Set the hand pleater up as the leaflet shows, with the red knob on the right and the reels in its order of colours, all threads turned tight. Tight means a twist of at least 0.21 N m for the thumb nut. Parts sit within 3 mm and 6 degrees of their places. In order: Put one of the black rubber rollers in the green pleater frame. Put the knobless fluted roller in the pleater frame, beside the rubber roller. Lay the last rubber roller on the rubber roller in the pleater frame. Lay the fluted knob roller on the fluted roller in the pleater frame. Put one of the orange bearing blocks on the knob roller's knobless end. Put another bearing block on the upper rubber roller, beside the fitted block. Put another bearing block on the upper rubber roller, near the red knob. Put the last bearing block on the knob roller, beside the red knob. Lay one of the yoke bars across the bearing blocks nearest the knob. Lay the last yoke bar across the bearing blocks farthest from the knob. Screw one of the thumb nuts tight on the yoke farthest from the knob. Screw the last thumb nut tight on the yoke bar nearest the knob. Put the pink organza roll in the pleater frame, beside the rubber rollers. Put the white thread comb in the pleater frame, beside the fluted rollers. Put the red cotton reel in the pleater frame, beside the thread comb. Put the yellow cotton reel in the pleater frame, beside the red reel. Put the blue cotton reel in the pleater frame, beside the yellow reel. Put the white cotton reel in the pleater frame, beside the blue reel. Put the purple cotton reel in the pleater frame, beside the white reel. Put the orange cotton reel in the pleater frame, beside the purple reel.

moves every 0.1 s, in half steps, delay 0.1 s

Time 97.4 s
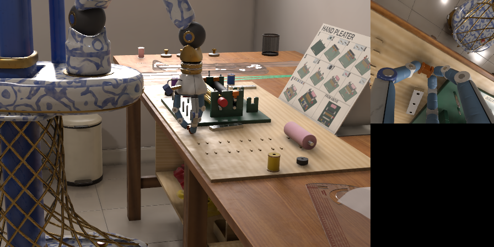C517 R508625667500600499475501597021t500468648i510506647m490506647e463495683

R498496501t500505500i498498500m502498500
R499482503t500506499
R504466505497500499500i498496499m502496499
R517444524495500498500i497495498m502495499
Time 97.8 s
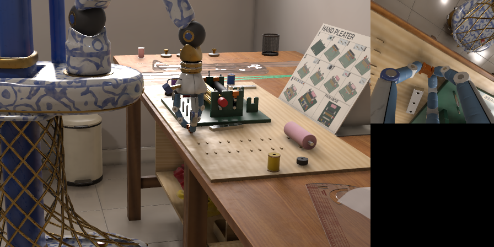C517 R508624668500600499475501597019t500470649i509506648m490506648e462495684

R529430547493500498500i498495498m503494498
R539426565490500497500
R545432576489500498500
R551440582489500498500
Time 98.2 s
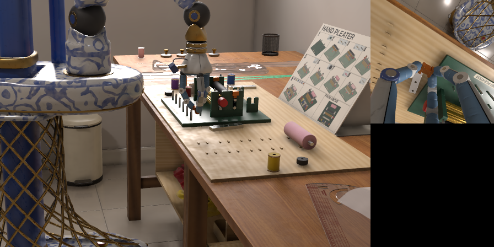C517 R513611676503600494475506597018t500469649i509505647m491505648e459487695

R555448587489500498500
R553462586489500498500
R549478581489500498500
R534500556490500497500
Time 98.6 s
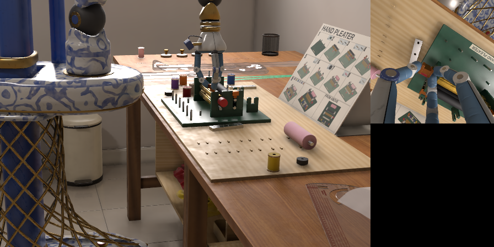C517 R524600693504599485475515596018t500469649i509505647m491505648e460483708

R519516531
R508514510497500499500
hold
R500500500
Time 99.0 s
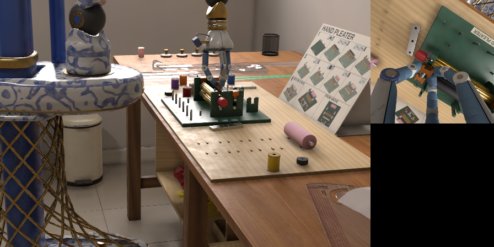C517 R529601701506598480476520595018t500469649i509505647m491505648e465485711

hold
hold
R500504500504500499500
R500506500506500498500
R500512500
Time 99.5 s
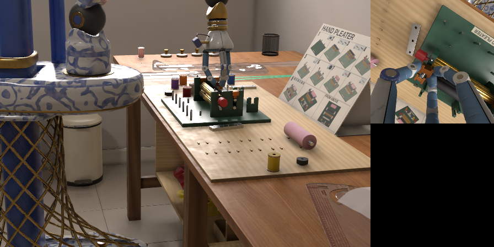C517 R529601701506598481476520595018t500469649i509505647m491505648e465485711

R498516501
R500518500
R500518500
R499514498504500501500
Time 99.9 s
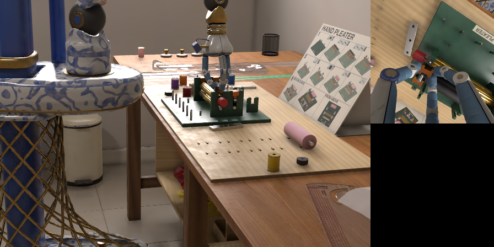C517 R529604701506598483476518595018t500469649i509505647m491505648e466486710

R499510498507500502500
R501506496514500504500
R501504496521500506500
R501502496521500506500
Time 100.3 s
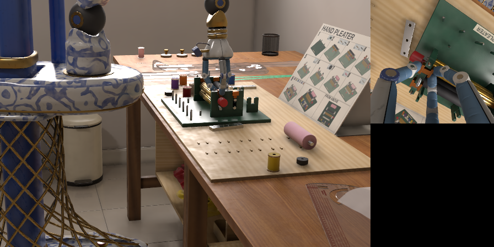C517 R529607701505599490476511596018t500469649i509505647m491505647e468488705

R501500497516500503500
R502500499509500501500
hold
hold
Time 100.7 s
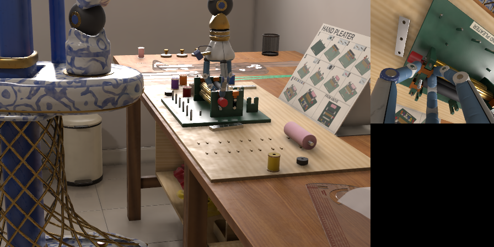C517 R529607701502600499475501597018t500469649i509505647m491505647e468489701

Rt500496499i502501500m498501500
Rt500497499
hold
Rt500496499i502501500m498501500
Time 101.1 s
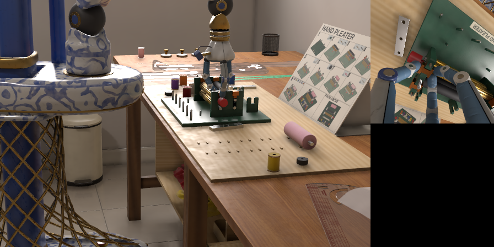C517 R529607701502600500475501597022t500466649i510506647m490505647e468489701

Rt500495500i502501500m498501500
Rt500496499i502501500m498502500
Rt500496499i502502500m498502500
Rt500497499i502502500m498502500
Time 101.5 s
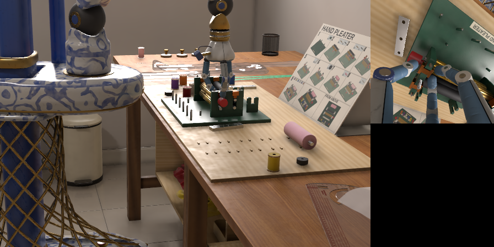C517 R529607701502600500475501597027t500462648i512506647m488506647e468489701

Rt500497499i502502500m498501500
Ri502501500m498501500
hold
hold
R500484500t500510500i513507499m487507499
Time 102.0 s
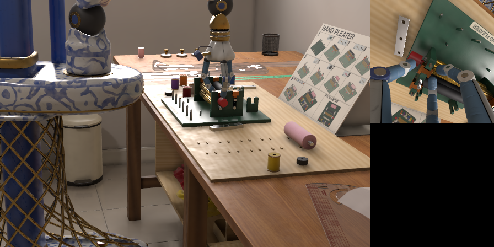C517 R529607701502600500475501597034t500458647i514509647m486508647e468489701

R501468504t500505500i517510499m483510499
R506450523t500499500i519511500m481511500
R512444547m487507500
R520456576501502502500m493504500
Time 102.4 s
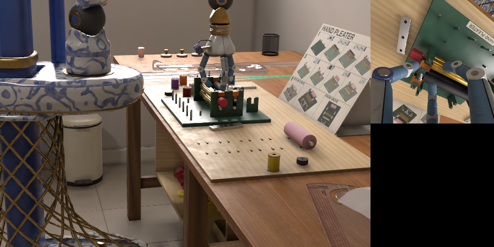C517 R530602702503600500475501597053t500463647i529517646m471517647e465487703

R524476595
R528492607501502502500
R528500607500502500500
R528504607500502500500
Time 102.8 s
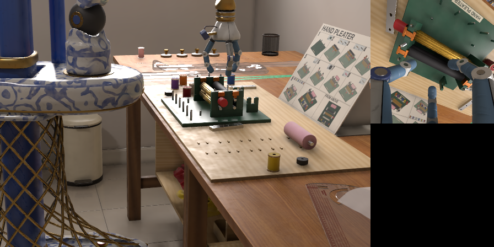C517 R535595724502600499477501597066t500459647i535520647m464521647e469487712

R528508607
R526514607502502499500
R525516605
R525518605500502500500
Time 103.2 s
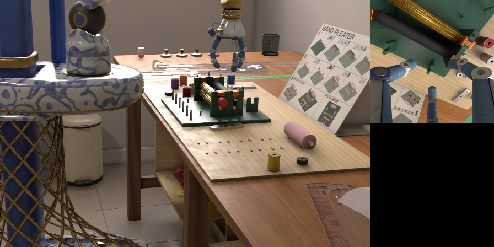C517 R541598746501600499478501598066t500459647i535520647m464521647e478492720

R527522605
R528524607
R527526603502502499500
R525528604
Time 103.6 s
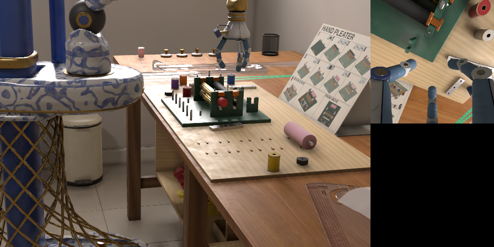C517 R546602768500600499479501598066t500459647i535520647m464521647e488500731

R527530603501502497500
R527534603
R525538599501502497500
R524542589
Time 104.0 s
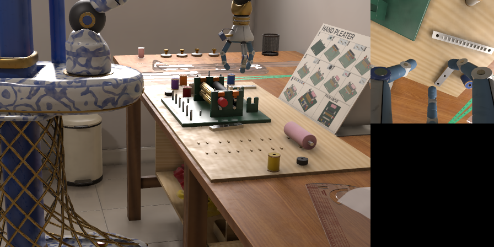C517 R551608787500600499480501598066t500459647i535520647m464521647e494509741

R520544578500502500500
R514540552
R508530529
R505516509
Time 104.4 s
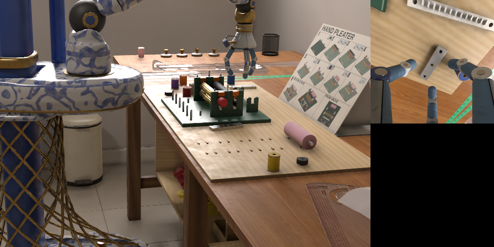C517 R555617803500600498482502598066t500459647i535520647m464521647e498523753

hold
hold
hold
hold
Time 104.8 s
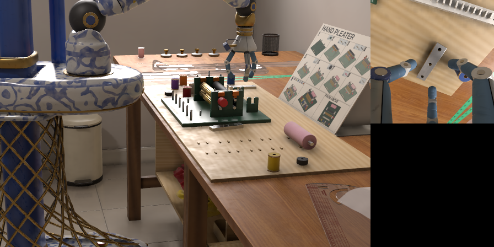C517 R556619804500600499482501598066t500459647i535520647m464521647e499525754

hold
R499510498t500505500i495497500m505497500
R499522498500502500500
R499534498t500505500
R500536500i497498499
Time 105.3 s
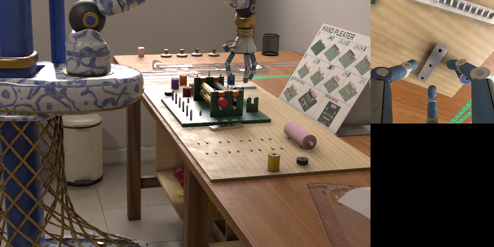C517 R555621804500600499482501598059t500463647i532519647m467519647e499526754

R500530500t500506499i492496498m508496498
R500520500t500502499i497499499m503498499
R499510498t500506498i493496498m508496498
Rt500498501i503501501m498501501
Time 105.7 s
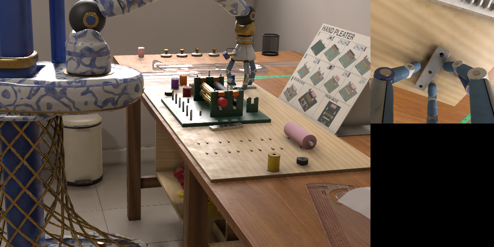C517 R556627804500600499483501598047t500468646i526516646m473516646e500529755

Rt500498501m497502501
hold
Ri504502501m496502501
R500498500m495502502
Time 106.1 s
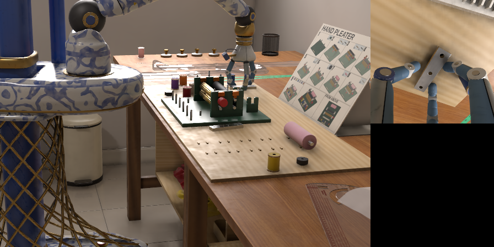C517 R555627803501600499483501598047t500467646i526515646m473516646e500529755

Ri505502501
R500498500m495502502
Ri501500500
Ri499500500
hold
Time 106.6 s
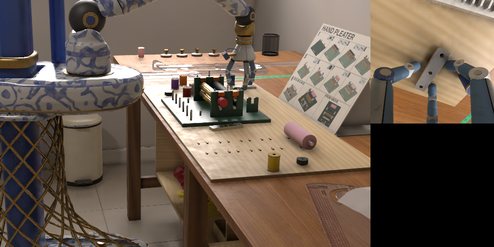C517 R555627803501600499483501598052t500466646i530517647m470517647e500529755

Rt500506501i496498501m499501500
Rt500504502m504497500
Rt500504502i496498501
Rt500505501i495497500
R500500500t500507500
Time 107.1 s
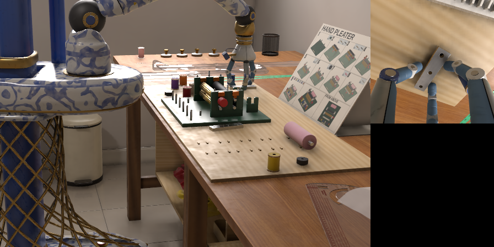C517 R555627803500600499483501598045t500471649i528516648m473515647e500529755

Rt500508499i494497499
Rt500508499
Rt500509498
Rt500510498i497498500m501499501
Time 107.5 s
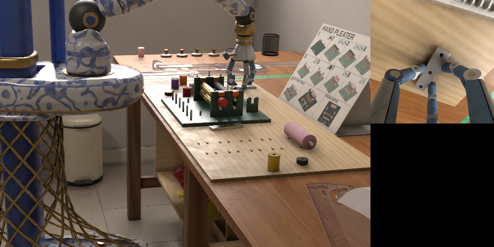C517 R555627803500600499483501598037t500477649i523514647m474515647e500529755

Rt500511496m502499500
Rt500512495m502498500
Rt500514494
Rt500514494
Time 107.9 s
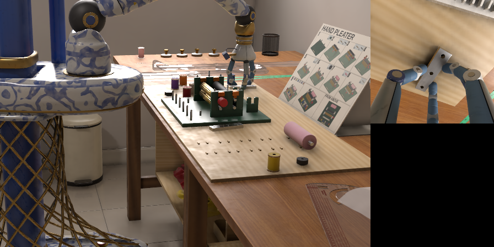C517 R556627803500600499483501598035t500481648i522516648m475517648e500529755

Rt500513494m501497500
hold
R499500503
hold
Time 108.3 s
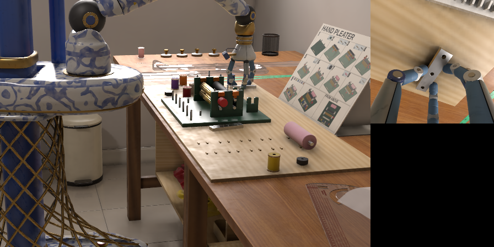C517 R555627803500600499483501598035t500483647i522518648m474518648e500529755

hold
R500500500
hold
Rt500502500i497492498m506493498
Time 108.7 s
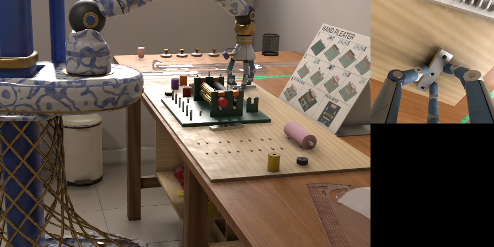C517 R555627804500600499483501598036t500483647i522518648m474518649e500529755

Rt500504500i496490498m505491498
Rt500506499
Rt500510497i496490497m504493498
Rt500513495i496490497m504494498
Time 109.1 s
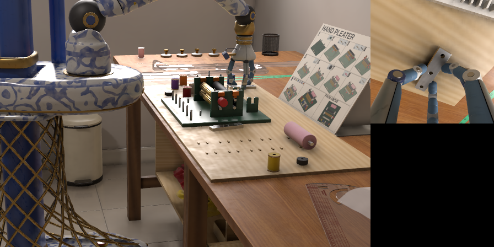C517 R555627804500600499483501598034t500480649i522515648m476515648e500529755

Rt500514494m505493498
hold
hold
hold
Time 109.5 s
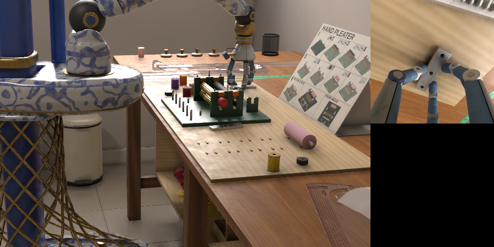C517 R555627804500600499483501598034t500480649i522515648m477516648e500529755

hold
R499484498
R498466494
R495446474
R490438453500498500500
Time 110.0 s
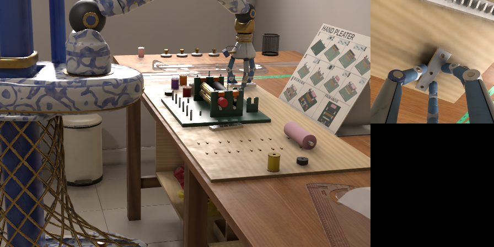C517 R555622803501600499483501598034t500480649i522515648m477516648e499524753

R486436429
R483442413500498500500e477430432
R482450403e473434427
R480456399498498501500e470440430
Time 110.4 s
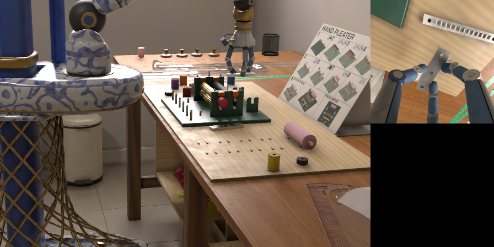C517 R553611790501600499481501598034t500480649i522515648m477516648e495513743

R479460395e467446435
R479464395499498503500e464450438
R479468395
R479470395
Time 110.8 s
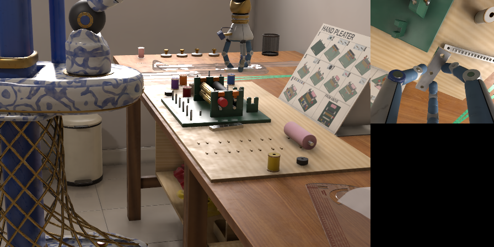C517 R548602766502600499480501598034t500480649i522515648m477516648e486498727

R479474395498498501500
R480476393
R480478393501498502500
R478480393501498502500
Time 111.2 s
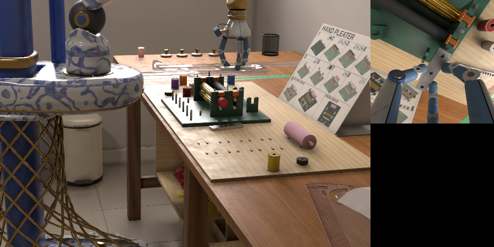C517 R544597747502600499479502598034t500480649i522515648m477516648e479493719

R478484393
R478486393498498501500
R480490393
R479494395498498501500
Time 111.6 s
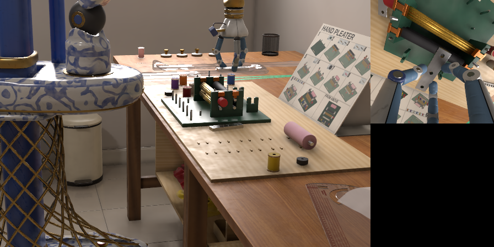C517 R540594725502600499478501597034t500480649i522515648m477516648e471488710

R481502401
R483510413498498501500
R488518441
R493520467500498500500
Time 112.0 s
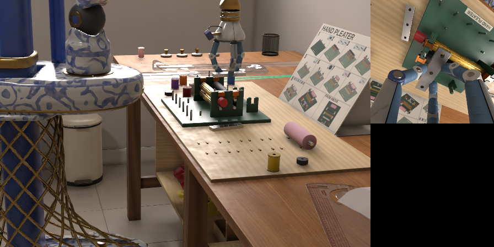C517 R536595703502600498476502597034t500480649i522515648m477516648e466488703

R497512486
hold
hold
hold
